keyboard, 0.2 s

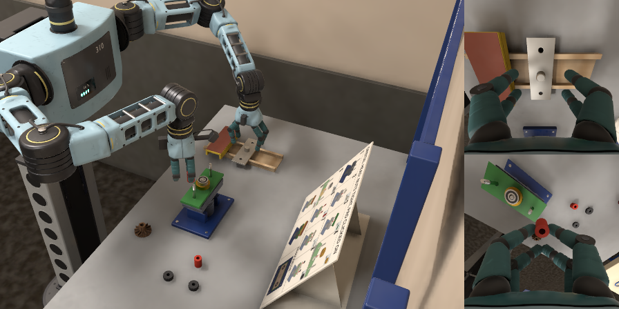R -115 820 926, -1 100 0, 18 0 -98, 14, tips 19 -14 130, 19 15 131, -19 7 128, -19 -6 128. L 63 971 1268, 0 100 0, 90 0 -44, 68, tips 19 42 131, 19 -43 131, -19 -42 131, -19 42 131. Base. Camera 1035, 1 63 78, 100 -1 0

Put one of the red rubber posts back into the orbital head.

R> d5 f12 w9 q11 x13 L> x1
